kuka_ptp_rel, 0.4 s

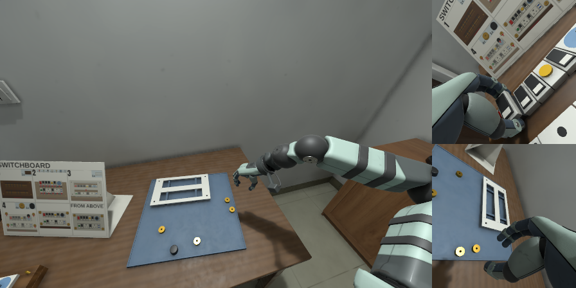R joints 136 65 58 122 52 -13 -73, 446 -214 970, -1 0 -100, 70 71 0, 35, tips 13 15 104, 20 63 105, 5 63 105, -9 34 56. L joints 107 88 61 47 44 -37 -119, 397 691 845, 13 -2 -99, -99 7 -13, 38, tips 13 -13 104, 20 -64 105, 5 -63 105, -9 -36 47. Torso joints 663. Base. Camera 138 -21 1413, 78 -21 -59, -26 -97 0

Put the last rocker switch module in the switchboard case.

R: PTP_REL {A1 -0.06, A2 -0.11, A3 0.00, A4 -0.07, A5 -0.05, A6 0.01, A7 0.03}
R: GRIP(35.5)
L: PTP_REL {A1 -1.84, A2 -5.65, A3 -2.96, A4 -6.41, A5 1.83, A6 -3.04, A7 0.61}
L: GRIP(22.6)
